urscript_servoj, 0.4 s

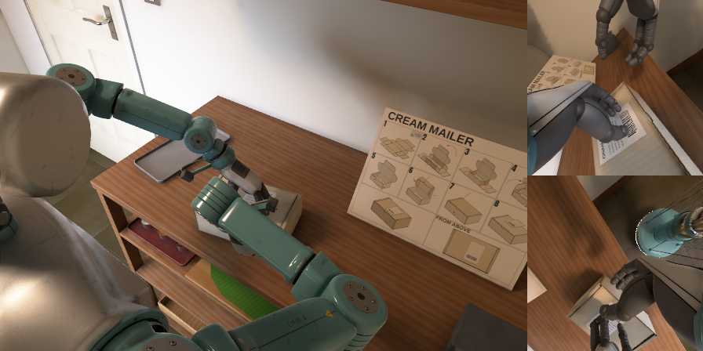R joints 66 20 -77 117 41 -101 -110, 455 -40 155, 86 19 -47, -44 -19 -88, 45, tips 15 17 124, 21 77 125, 4 77 126. L joints 96 28 -115 87 104 -29 -25, 515 55 107, 8 1 -100, -28 96 -1, 30, tips 15 -25 124, 22 -69 126, 4 -70 125. Torso joints 371. Base. Camera 6 -423 847, 56 47 -68, 62 -78 -3
servoj([1.1440, 0.3444, -1.3494, 2.0345, 0.7094, -1.7561, -1.9227]) # right
rq_move(135) # right
set_thumb([0.015, 0.017, 0.124]) # right
set_index([0.021, 0.077, 0.125]) # right
set_middle([0.004, 0.077, 0.126]) # right
servoj([1.6766, 0.4864, -2.0125, 1.5229, 1.8219, -0.4988, -0.4340]) # left
rq_move(176) # left
set_thumb([0.015, -0.025, 0.124]) # left
set_index([0.022, -0.069, 0.126]) # left
set_middle([0.004, -0.070, 0.125]) # left
set_torso([0.371])
set_base([0.000, 0.000, 0.0000])

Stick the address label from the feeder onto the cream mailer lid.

servoj([1.1438, 0.3442, -1.3497, 2.0332, 0.7091, -1.7550, -1.9232]) # right
set_middle([0.004, 0.078, 0.125]) # right
servoj([1.6537, 0.4796, -2.0365, 1.5347, 1.7753, -0.4597, -0.3946]) # left
set_index([0.021, -0.069, 0.126]) # left
set_base([0.000, 0.000, 0.0004])
